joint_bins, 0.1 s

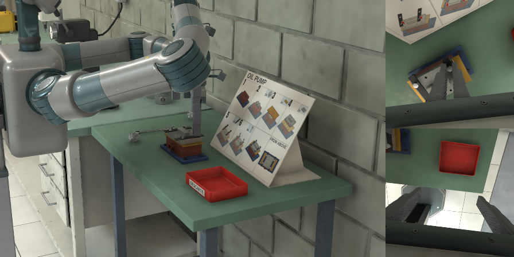R joints 123 57 -91 124 -60 101 -110, 428 -282 280, 0 0 -100, 0 -100 0, 128. L joints 93 12 -88 93 93 -92 63, 580 -34 92, -1 0 -100, -32 -95 0, 12. Torso joints 649. Camera -258 -1834 756, 40 86 -31, 91 -42 0

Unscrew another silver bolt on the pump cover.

128 128 128 128 128 128 128 255 129 128 126 128 129 130 170 0 128
